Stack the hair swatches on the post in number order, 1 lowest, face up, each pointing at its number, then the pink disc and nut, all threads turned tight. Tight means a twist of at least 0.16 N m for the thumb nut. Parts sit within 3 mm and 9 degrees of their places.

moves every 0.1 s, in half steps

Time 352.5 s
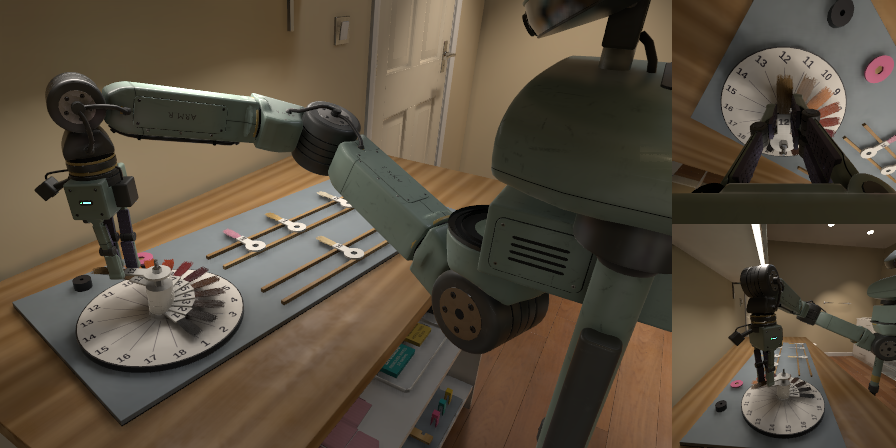C526 R420600413507600500501500600017e497559448

R499522502
R500514500
R500506500
hold
hold
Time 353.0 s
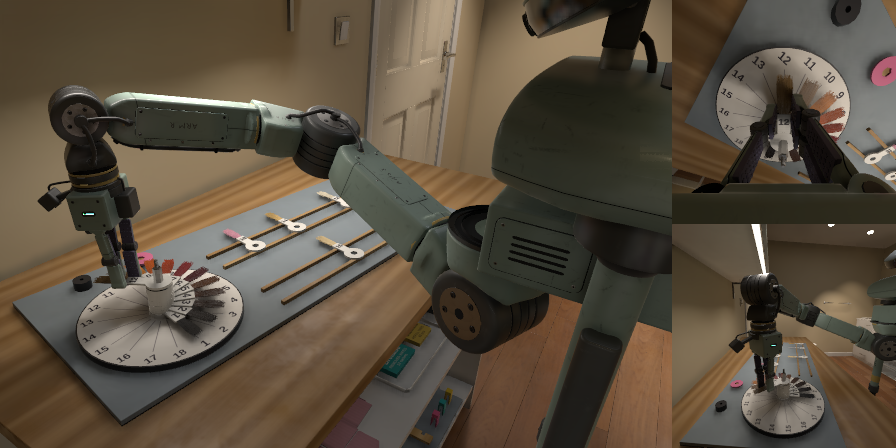C526 R420604413507600500501500600017e497561449

R500500500500500500510
R500500500500498500508
hold
hold
hold
hold
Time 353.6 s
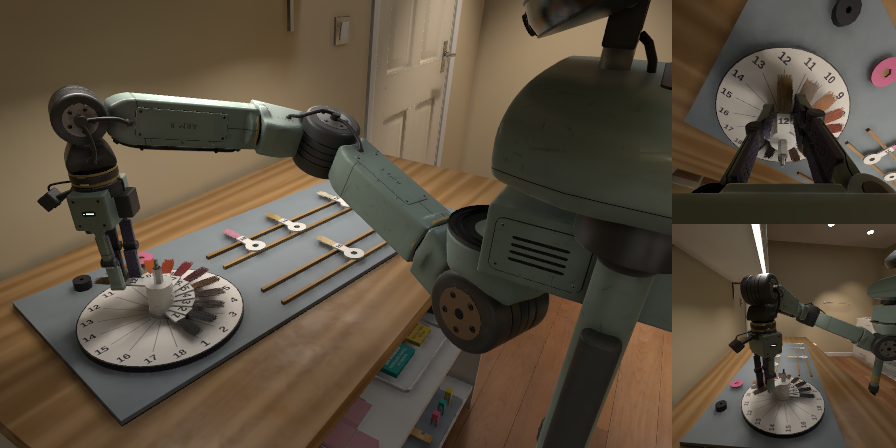C526 R420604413507600500500500600025e497561449

R500482500500500500505
R500464500
R501444498
R502436501
R510452510501504498500
